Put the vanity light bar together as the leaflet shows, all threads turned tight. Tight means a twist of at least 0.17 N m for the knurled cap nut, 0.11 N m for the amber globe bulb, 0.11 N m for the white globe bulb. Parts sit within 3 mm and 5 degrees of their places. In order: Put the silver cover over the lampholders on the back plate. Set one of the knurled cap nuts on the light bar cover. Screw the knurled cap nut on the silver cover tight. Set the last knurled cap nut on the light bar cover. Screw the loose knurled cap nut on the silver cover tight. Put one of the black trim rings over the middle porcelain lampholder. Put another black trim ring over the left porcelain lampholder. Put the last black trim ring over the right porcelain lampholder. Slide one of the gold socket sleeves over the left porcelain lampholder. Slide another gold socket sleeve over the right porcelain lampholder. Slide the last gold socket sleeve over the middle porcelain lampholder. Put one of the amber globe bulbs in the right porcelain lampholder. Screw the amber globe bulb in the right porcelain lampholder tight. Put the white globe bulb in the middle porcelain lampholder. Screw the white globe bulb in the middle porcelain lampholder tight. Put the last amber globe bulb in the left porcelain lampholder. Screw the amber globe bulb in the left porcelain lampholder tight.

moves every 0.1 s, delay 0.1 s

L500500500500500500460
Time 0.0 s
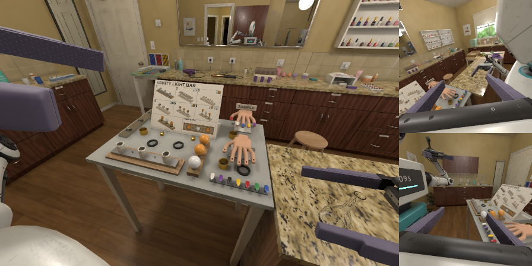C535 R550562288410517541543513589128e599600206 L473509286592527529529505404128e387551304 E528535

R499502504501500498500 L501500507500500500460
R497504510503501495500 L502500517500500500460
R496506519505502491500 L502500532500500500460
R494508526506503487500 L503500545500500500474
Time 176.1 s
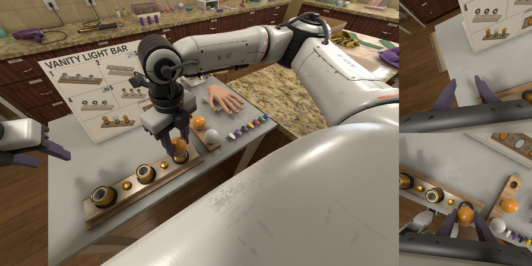C552 R483596310500600500572500569051e554532336 L400589297477594525592513536057e376538217 E468552

R501501501500554500500
R501500501500554500500
R501501501500554500500
R500501501500555500500
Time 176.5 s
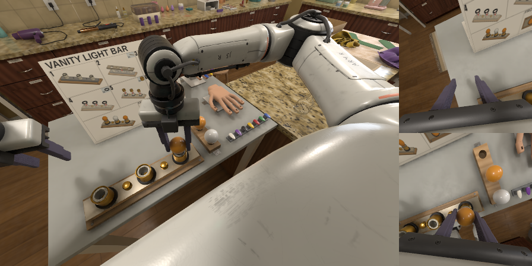C552 R484596310500600500600500495051e554531336 L400589297477594525592513536057e376538217 E468552

R500501501500555500500e501496500
R500501501500551500512
R500500501501535500500
R500500501501513500500
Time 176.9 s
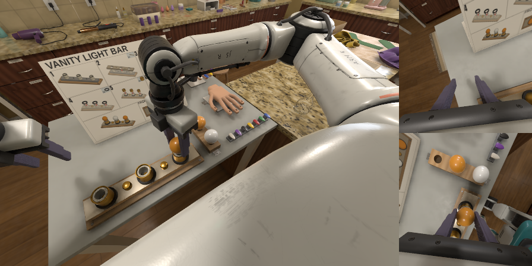C552 R483596310500600500568500427051e554530336 L400589297477594525592513536057e376538217 E468552

R500500501500483500500
R500500500500459500500
R500500499500448500500
R500500499500446500500e500501500
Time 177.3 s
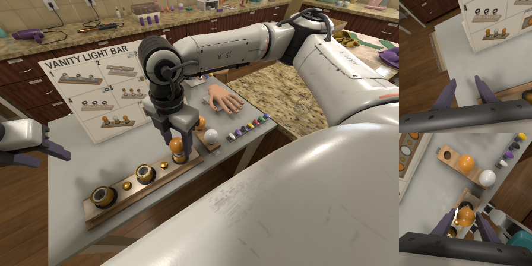C552 R484596310500600501584500445063e554530336 L400589297477594525592513536057e376538217 E468552

R500500500500446500500
R500500500500446500500
R500501500500446500500
R500500500500446499500
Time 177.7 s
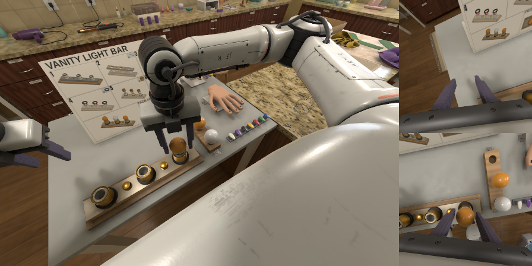C552 R483596310500600500597500524063e554531336 L400589297477594525592513536057e376538217 E468552

R500500500500446499500e499498500
R500500500500446500500
R500500500500447500500
R500500500500447500500
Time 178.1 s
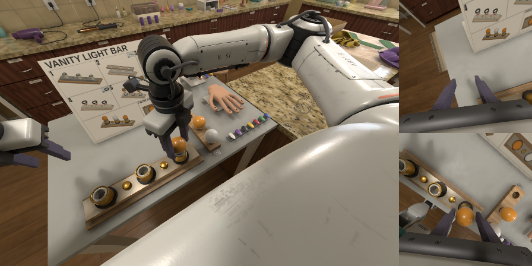C552 R484596310500600501548499588063e554531336 L400589297477594525592513536057e376538217 E468552

R500500500500446500500
R500500500500446500500
R500500500500446500500
R500500500500446499500e499498500
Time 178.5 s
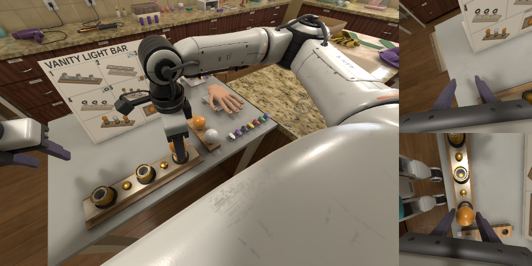C552 R483596310500600501459499591063e554533336 L400589297477594525592513536057e376538217 E468552

R500500500500446499500
R500500500500447500500
R500500500500447500500
R500500500500446499500
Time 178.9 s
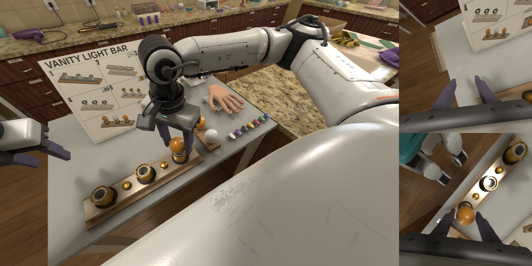C552 R484596310500600501406499533063e554533336 L400589297477594525592513536057e376538217 E468552

R500500500500446499500
R500500500500446500500e501499500
R500500500500446500500
R500500500500446500500
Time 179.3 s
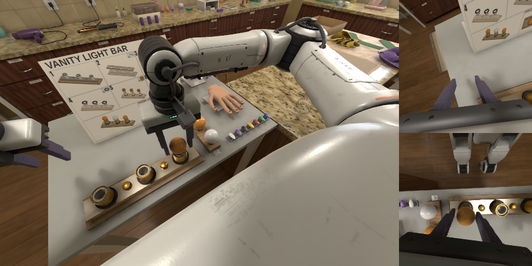C552 R484596310500600500412500453063e554534336 L400589297477594525592513536057e376538217 E468552

R500500500500446500500
R500500500500447500500
R500500500500447499500
R500500500500449499484
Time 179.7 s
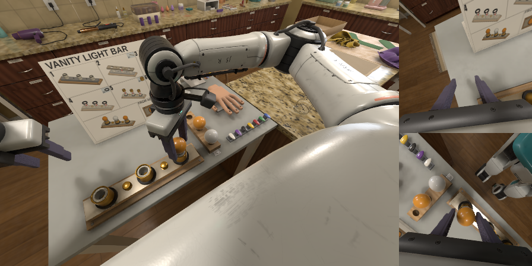C552 R484596310500600500474500404063e554535336 L400589297477594525592513536057e376538217 E468552

R500500500500465500500
R500500500500484500500e501498501
R500500500500495500500
R500500501501499500500
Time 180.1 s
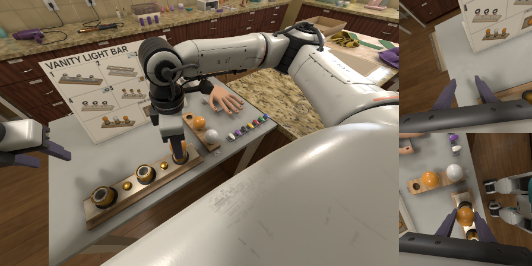C552 R483597310500600500517500401051e554536336 L400589297477594525592513536057e376539217 E468552

hold
R500500501500500500495
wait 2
R500500501501523500500
R500500501501546500500
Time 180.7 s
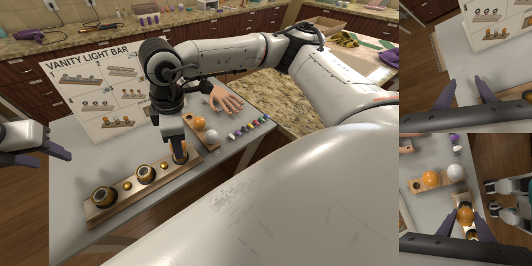C552 R484597310500600500518500402051e554535336 L400590297477594525592513536057e376539217 E468552

R500500501500554500500
R500500501501554500500e501496500
R500500501501554500500
R500500501501554500500
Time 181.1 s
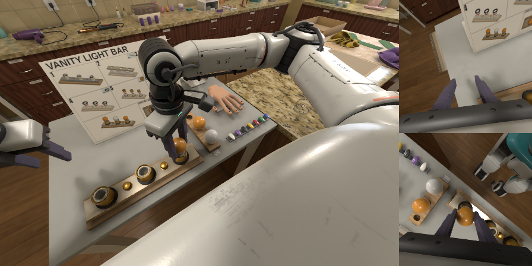C552 R483597310500600500446500416051e554535336 L400589297477594525592513536057e376538217 E468552

R500500501501555500500
R500500501500555500500
R500500501500554500500e501496500
R500500501500554500500
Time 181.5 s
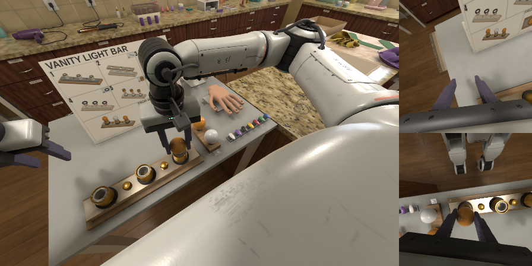C552 R483597310500600500404500472051e554534336 L400589297477594525592513536057e376538217 E468552

R500500501501555500500
R501500501501555500500
R501500501500554500500
R501500501500554501500
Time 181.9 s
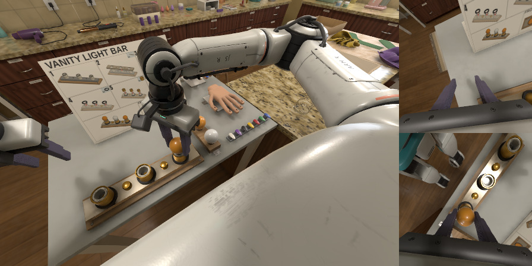C552 R483597310500600500420500560051e554533336 L400589297477594525592513536057e376538217 E468552

R501500501500554501500
R501500501501554500500e500496500
R501500501501554500500
R501500501500555500500
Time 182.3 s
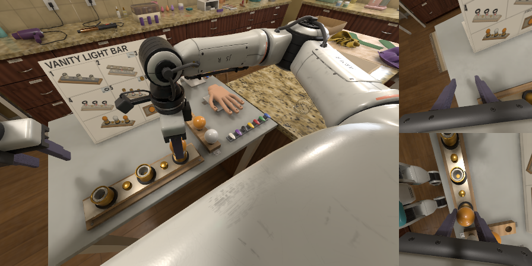C552 R483597310500600500488500599051e554533336 L400589297477594525592513536057e376538217 E468552

R501500501500555500500
R501500501501554500500e500497500
R501500501500554500500
R501500501500554500500
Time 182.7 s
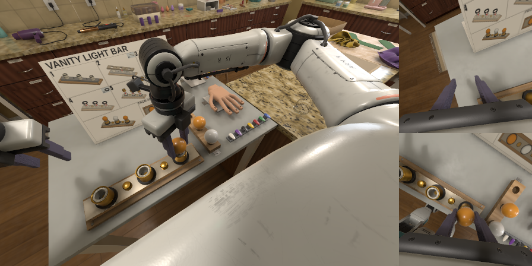C552 R483597310500600500557500582051e554532336 L400589297477594525592513536057e376538217 E468552

R501500501500554500500e501497500
R501500501500554500500
R501500501500554500500
R500500501500554500500
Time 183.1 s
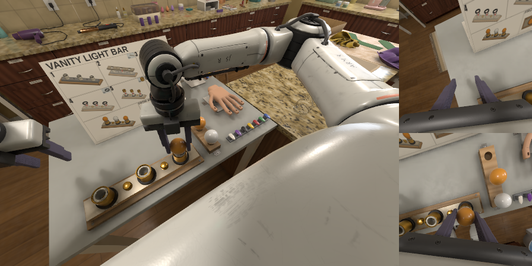C552 R484598310500600500600500505051e554532336 L400590297477594525592513536057e376539217 E468552

R500500501500554500500e501496500
R500500501500551500512
R500500501500535500500
R500500501501513500500
